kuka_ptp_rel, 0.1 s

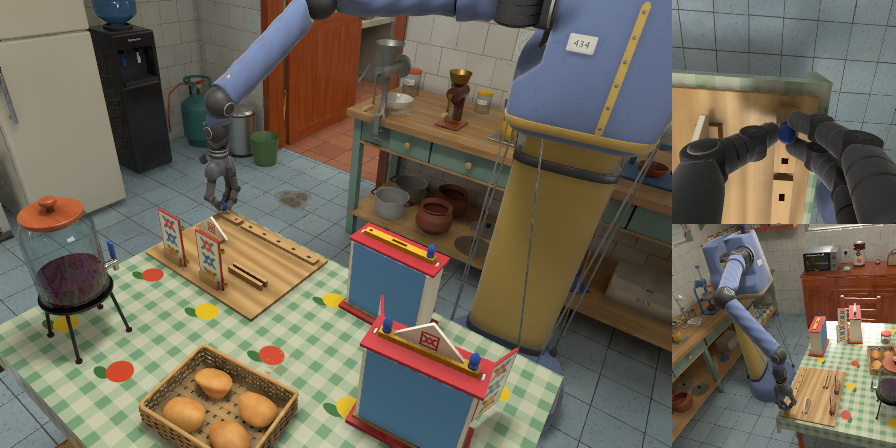R joints 79 79 -124 66 -47 14 -91, 503 -958 66, 1 -1 -100, -100 10 -1, 6, tips 0 -15 176, 15 13 178, -15 13 178. Torso joints 901. Base. Camera 1488 9 880, -74 -40 -55, -50 86 6

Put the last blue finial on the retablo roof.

PTP_REL {A1 1.77, A2 1.20, A3 0.80, A4 1.44, A5 -2.34, A6 -1.21, A7 -0.67}
GRIP(0.0)
